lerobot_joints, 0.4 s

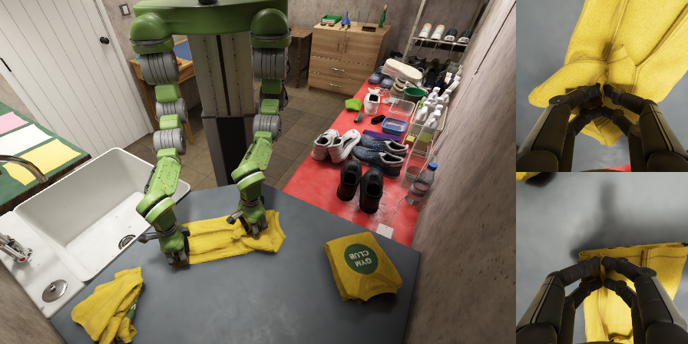R joints -10 12 57 32 135 127 -47, 586 -112 879, -1 0 -100, -98 -21 1, 0, tips 18 -9 144, 18 7 143, -18 9 144, -18 -6 143. L joints -10 -18 83 39 48 -131 98, 498 122 889, 0 0 -100, -77 -64 0, 0, tips 19 8 144, 18 -6 143, -18 -5 143, -18 5 143. Torso joints 711. Base. Camera 980 177 1621, -72 -4 -69, -1 100 -5
{"right_j1.pos": -9.8, "right_j2.pos": 12.3, "right_j3.pos": 57.2, "right_j4.pos": 31.9, "right_j5.pos": 134.7, "right_j6.pos": 127.0, "right_j7.pos": -47.4, "right_grip.pos": 0, "right_thumb_x.pos": 18.5, "right_thumb_y.pos": -8.6, "right_thumb_z.pos": 144.4, "right_index_x.pos": 18.4, "right_index_y.pos": 7.1, "right_index_z.pos": 143.0, "right_middle_x.pos": -18.4, "right_middle_y.pos": 8.7, "right_middle_z.pos": 143.9, "right_ring_x.pos": -18.4, "right_ring_y.pos": -6.3, "right_ring_z.pos": 143.3, "left_j1.pos": -10.2, "left_j2.pos": -17.6, "left_j3.pos": 82.9, "left_j4.pos": 39.3, "left_j5.pos": 48.1, "left_j6.pos": -131.5, "left_j7.pos": 98.1, "left_grip.pos": 0, "left_thumb_x.pos": 18.6, "left_thumb_y.pos": 7.5, "left_thumb_z.pos": 143.6, "left_index_x.pos": 18.4, "left_index_y.pos": -5.9, "left_index_z.pos": 143.1, "left_middle_x.pos": -18.4, "left_middle_y.pos": -4.6, "left_middle_z.pos": 142.6, "left_ring_x.pos": -18.4, "left_ring_y.pos": 4.9, "left_ring_z.pos": 142.8, "t1.pos": 710.7, "forward.pos": 0.0, "left.pos": 0.0, "turn_left.pos": 0.0}

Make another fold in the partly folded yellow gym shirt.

{"right_j1.pos": -9.8, "right_j2.pos": 12.3, "right_j3.pos": 57.1, "right_j4.pos": 31.8, "right_j5.pos": 134.7, "right_j6.pos": 126.9, "right_j7.pos": -47.4, "right_grip.pos": 0, "right_thumb_x.pos": 18.5, "right_thumb_y.pos": 13.1, "right_thumb_z.pos": 131.4, "right_index_x.pos": 18.4, "right_index_y.pos": -22.0, "right_index_z.pos": 125.0, "right_middle_x.pos": -18.4, "right_middle_y.pos": -22.5, "right_middle_z.pos": 124.6, "right_ring_x.pos": -18.4, "right_ring_y.pos": 24.4, "right_ring_z.pos": 123.2, "left_j1.pos": -11.1, "left_j2.pos": -21.5, "left_j3.pos": 86.6, "left_j4.pos": 40.0, "left_j5.pos": 48.6, "left_j6.pos": -132.3, "left_j7.pos": 103.0, "left_grip.pos": 0, "left_thumb_x.pos": 18.5, "left_thumb_y.pos": -13.2, "left_thumb_z.pos": 131.7, "left_index_x.pos": 18.4, "left_index_y.pos": 22.8, "left_index_z.pos": 124.7, "left_middle_x.pos": -18.4, "left_middle_y.pos": 22.9, "left_middle_z.pos": 124.2, "left_ring_x.pos": -18.4, "left_ring_y.pos": -24.0, "left_ring_z.pos": 123.8, "t1.pos": 710.6, "forward.pos": 0.0, "left.pos": 0.1, "turn_left.pos": 0.0}
